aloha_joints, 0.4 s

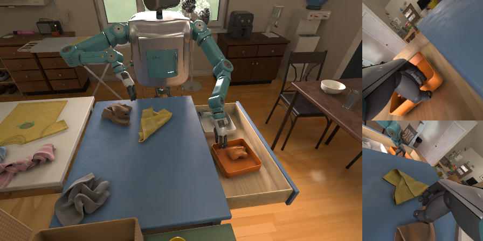R joints 57 69 -58 144 43 -68 52, 416 -201 224, 8 4 -100, 92 38 8, 24, tips 15 27 125, 21 67 125, 4 67 125. L joints 61 26 -64 61 25 -48 51, 678 232 46, 9 1 -100, -99 -10 -9, 30, tips 15 -24 124, 21 -69 126, 4 -69 125. Torso joints 251. Base. Camera 1348 -100 785, -76 14 -63, 18 98 1
[1.071, 0.457, -1.119, 1.071, 0.429, -0.838, 0.897, 0.31, 0.015, -0.024, 0.124, 0.021, -0.069, 0.126, 0.004, -0.069, 0.125, 0.989, 1.200, -1.004, 2.508, 0.746, -1.191, 0.900, 0.25, 0.015, 0.027, 0.125, 0.021, 0.067, 0.125, 0.004, 0.067, 0.125, 0.251, 0.000, 0.000, 0.000]

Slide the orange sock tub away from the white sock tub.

[1.069, 0.456, -1.121, 1.064, 0.426, -0.830, 0.899, 0.24, 0.015, -0.028, 0.124, 0.021, -0.064, 0.126, 0.004, -0.065, 0.125, 0.988, 1.201, -1.004, 2.507, 0.746, -1.190, 0.900, 0.25, 0.015, 0.027, 0.125, 0.021, 0.067, 0.125, 0.004, 0.067, 0.125, 0.251, 0.000, 0.000, 0.000]
